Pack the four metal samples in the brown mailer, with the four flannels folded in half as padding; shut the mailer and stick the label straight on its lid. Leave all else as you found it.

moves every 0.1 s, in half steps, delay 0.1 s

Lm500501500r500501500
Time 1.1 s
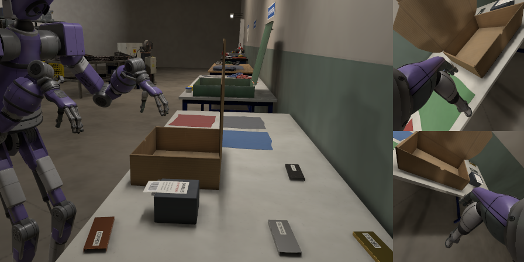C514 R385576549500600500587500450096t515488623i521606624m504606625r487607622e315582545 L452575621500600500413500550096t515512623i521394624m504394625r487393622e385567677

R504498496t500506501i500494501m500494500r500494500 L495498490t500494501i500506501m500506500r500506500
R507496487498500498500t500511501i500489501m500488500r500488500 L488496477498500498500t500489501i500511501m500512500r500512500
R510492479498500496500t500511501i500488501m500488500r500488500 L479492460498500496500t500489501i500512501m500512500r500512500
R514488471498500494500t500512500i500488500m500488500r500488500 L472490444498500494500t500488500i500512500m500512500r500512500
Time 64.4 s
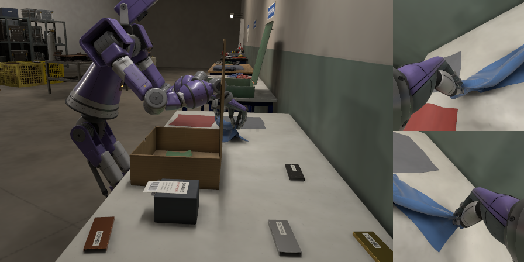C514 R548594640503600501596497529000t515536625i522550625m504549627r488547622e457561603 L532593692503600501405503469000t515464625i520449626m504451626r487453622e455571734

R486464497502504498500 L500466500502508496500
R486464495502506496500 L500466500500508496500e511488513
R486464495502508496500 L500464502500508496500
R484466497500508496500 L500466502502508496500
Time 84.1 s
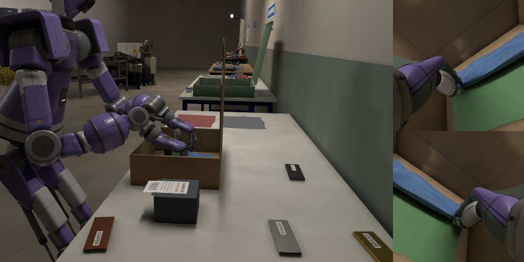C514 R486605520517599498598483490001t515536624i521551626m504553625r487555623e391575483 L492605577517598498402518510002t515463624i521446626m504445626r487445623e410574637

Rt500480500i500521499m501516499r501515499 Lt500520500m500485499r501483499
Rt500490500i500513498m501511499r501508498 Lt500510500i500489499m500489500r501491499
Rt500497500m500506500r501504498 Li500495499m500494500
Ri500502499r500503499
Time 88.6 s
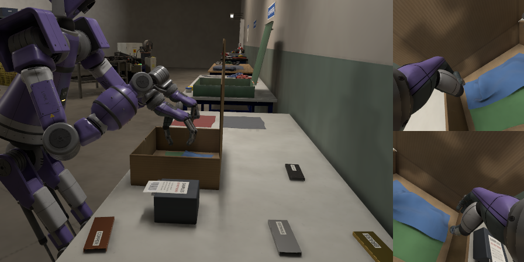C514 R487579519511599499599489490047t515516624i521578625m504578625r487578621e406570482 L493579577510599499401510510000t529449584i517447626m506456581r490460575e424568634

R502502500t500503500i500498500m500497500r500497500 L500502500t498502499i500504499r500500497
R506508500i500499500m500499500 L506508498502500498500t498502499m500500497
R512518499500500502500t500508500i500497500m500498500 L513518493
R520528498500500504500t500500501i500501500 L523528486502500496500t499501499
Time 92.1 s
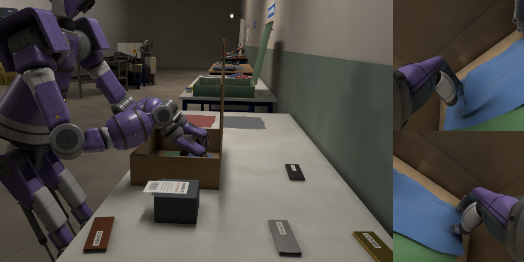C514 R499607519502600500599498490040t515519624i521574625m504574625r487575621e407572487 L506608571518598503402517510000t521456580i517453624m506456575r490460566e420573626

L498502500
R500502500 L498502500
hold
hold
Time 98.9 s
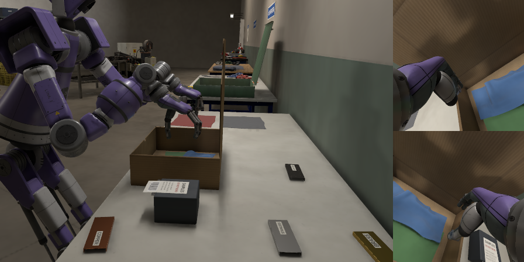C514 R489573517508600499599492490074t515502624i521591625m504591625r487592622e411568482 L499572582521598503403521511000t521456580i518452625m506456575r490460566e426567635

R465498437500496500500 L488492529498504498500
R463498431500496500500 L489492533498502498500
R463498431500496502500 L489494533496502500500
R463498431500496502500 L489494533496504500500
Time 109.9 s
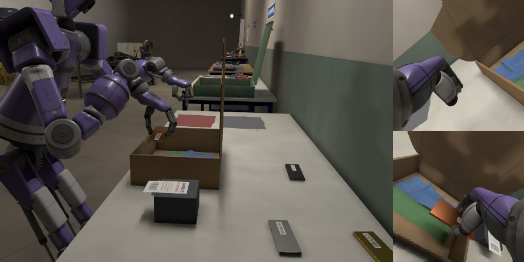C514 R471573528501600500600499494045t515516624i521575626m504575625r488572622e409567480 L489567626525597493407526526000t521456580i518452625m506456575r490460566e394549674

R511502565
R511502565
R511502565500502500500
R511504565
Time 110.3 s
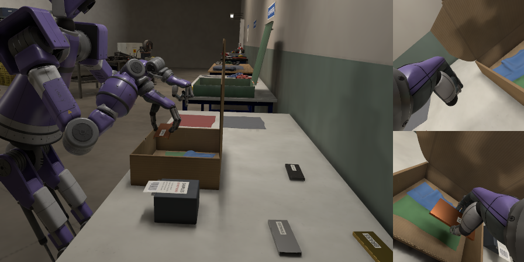C514 R473574543500600499600500493045t515516624i521575626m504575625r488571622e416569492 L489567626525597493407526526000t521456580i518452625m506456575r490460566e394549674

R511506563e531486534
R511508563e540474519
R511516561502502500500e536476521
R509522560502502500500e521490532
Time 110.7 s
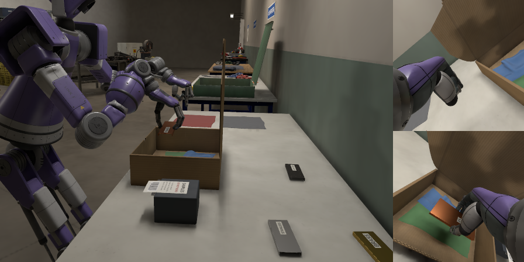C514 R476575559500600499600499491045t515516624i521575626m504575625r488571622e425564502 L489567626525597493407526526000t521456580i518452625m506456575r490460566e394549674

R508532552
R507544542
R504556528
R501560514
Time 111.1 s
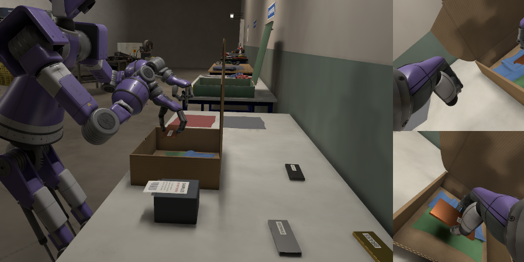C514 R478582569500600499600500491045t515516624i521575626m504575625r488571622e426565508 L489567626525597493407526526000t521456580i518452625m506456575r490460566e394549674

R501564510t502521496m500493498r499499500
R501564508
R500558504e484510495
R500552500e487506493
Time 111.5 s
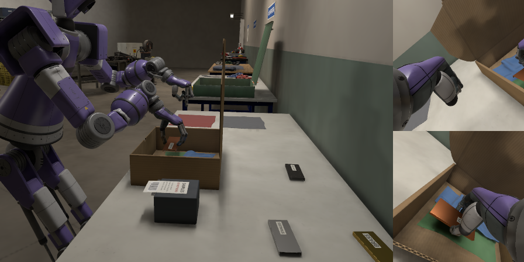C514 R478596571500600500600500491045t515516624i521575626m504575625r488571622e421569508 L489567626525597493407526526000t521456580i518452625m506456575r490460566e394549674

R500542500e490506497
R500530500
R500514500
hold
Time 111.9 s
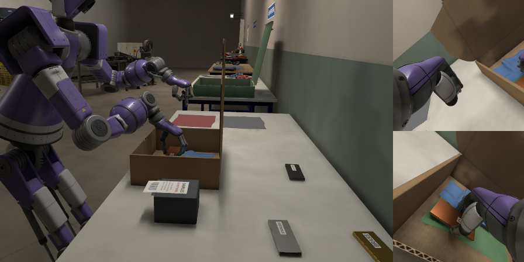C514 R478606572500600500600500491045t516516624i521575626m504575625r487571622e419570507 L489567626525597493407526526000t521456580i518452625m506456575r490460566e394549674

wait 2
R500500500
R500502500500502500500
R500506500
R502506500
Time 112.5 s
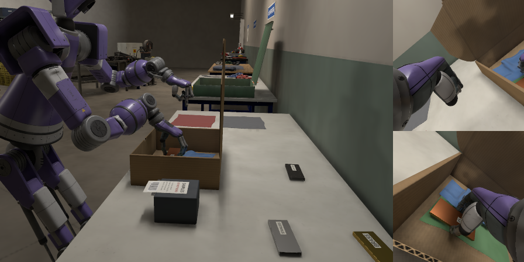C514 R478607572501600500599499490045t516516624i521575626m504575625r487571622e418571508 L489567626525597493407526526000t521456580i518452625m506456575r490460566e394548674

R502506500
R498502500t500519496i500489497m500491498r500497499
hold
R500502500
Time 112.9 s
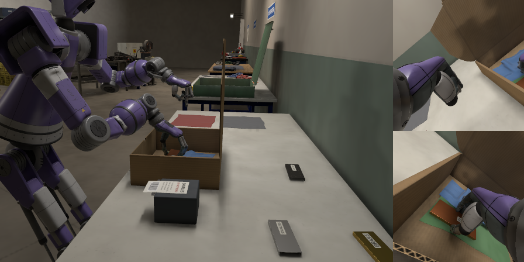C514 R478607572501600500599499490040t515518624i521572625m504574625r487569621e418571508 L489567626525597493407526526000t521456580i518452625m506456575r490460566e394549674

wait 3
Rt500513498i500493499m500494499r500499500
R500502498t500503500i500498500m500499500r500499500
Rt500499500i500501500m500501500r500501500
Rt500498500i500502500m500502500r500503500
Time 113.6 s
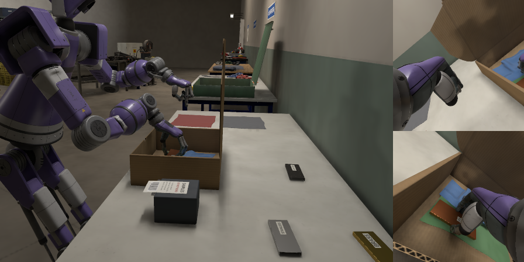C514 R478607572501600500599499490040t515518624i521572625m504575625r487567621e418571508 L489567626525597493407526526000t521456580i518452625m506456575r490460566e394549674

Rt500498500i500503500m500503500r500504500
Rt500498500i500503500m500503500r500504500
Rt500494500i500510500m500508500r500510500
Rt500491500i500515500m500509500r500515501
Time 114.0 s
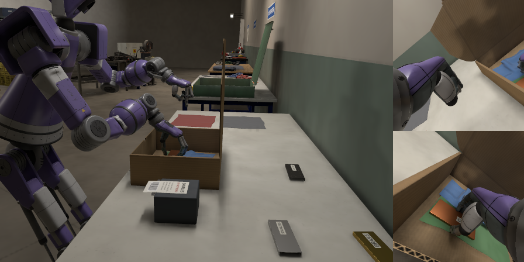C514 R478607572501600500599499490046t515515624i521574625m504578625r487572621e418571508 L489567626525597493407526526000t521456580i518452625m506456575r490460566e394549674

Rt500493500i500517500
Ri500514500
Ri500504500
Ri500497500r500501500
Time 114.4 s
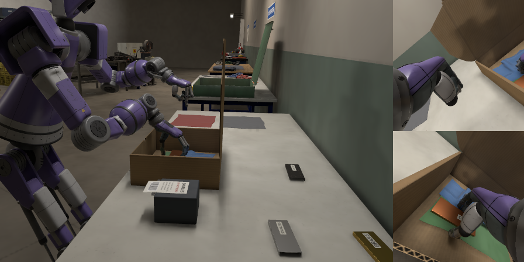C514 R478607571501600500599499490066t515508624i521591625m504586625r487586622e418571508 L489567626525597493407526526000t521456580i518452625m506456575r490460566e394549674

Ri500494500
hold
hold
hold
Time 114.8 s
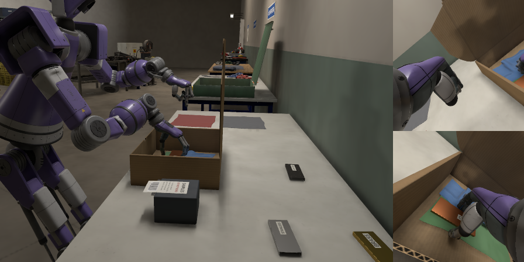C514 R478607571500600500599500490064t515507624i521587625m504586625r487586622e418571508 L489567626525597493407526526000t521456580i518452625m506456575r490460566e394548674

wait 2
R500484500
R500466500
R500448500
R500436496
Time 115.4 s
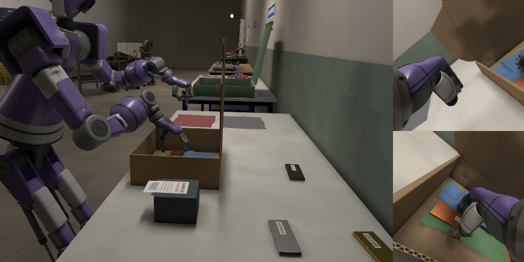C514 R478602572500600500599500490064t515507624i521587625m504586625r487586622e419570508 L489567626525597493407526526000t521456580i518452625m506456575r490460566e394548674

R499432486
R498436476498500496500e519484482
R499440466500500494500
R497444462500500494500
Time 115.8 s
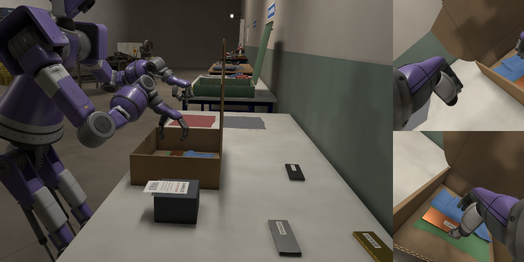C514 R478587568503600499599497490064t515507624i521587625m504586625r487586622e423567506 L489567626525597493407526526000t521456580i518452625m506456575r490460566e394548674

R497444458497500492500
R497448456497500492500
R496456448500500494500
R495464442500500494500
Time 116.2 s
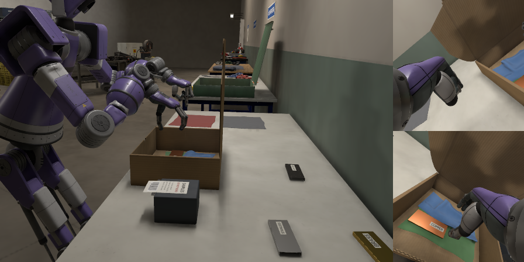C514 R477575558509600499599491490064t515507624i521587625m504586625r487586622e424565500 L489567626525597493407526526000t521456580i518452625m506456575r490460566e394548674

R497472436e492490446
R497480432500500496500e485488439
R497486432500500496500
R495488432498500496500
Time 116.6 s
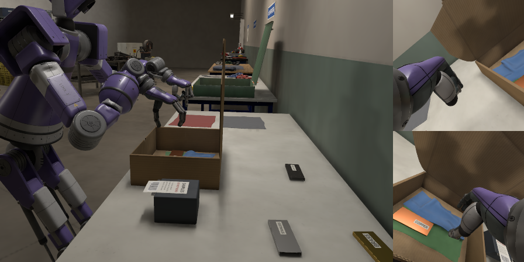C514 R477570544512599499599487490064t515507624i521587625m504586625r487586622e422563488 L489567626525597493407526526000t521456580i518452625m506456575r490460566e394549674

R495490430498500496500
R497490430500500496500
R495492436
R496492444500500498500
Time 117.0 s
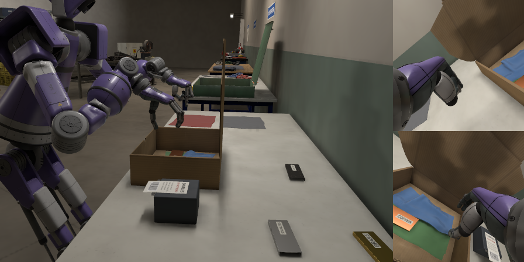C514 R476568529515599499598485490064t515507624i521587625m504586625r487586622e414561475 L489567626525597493407526526000t521456580i518452625m506456575r490460566e394548674

R497494456500500496500e475482458
R498496470e482484469
R499498484
hold
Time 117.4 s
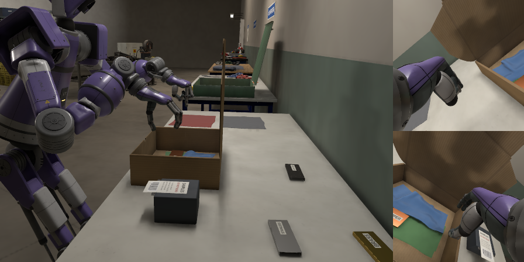C514 R475566520517599499598483490064t515507624i521587625m504586625r487586622e408557465 L489567626525597493407526526000t521456580i518452625m506456575r490460566e394548674

hold
hold
R499500482498502500500t500498500i500502500m500503500r500503500 L495502514500494500500
R497498462500504500500t500495500i500505500m500505500r500505500 L488504531500486500500
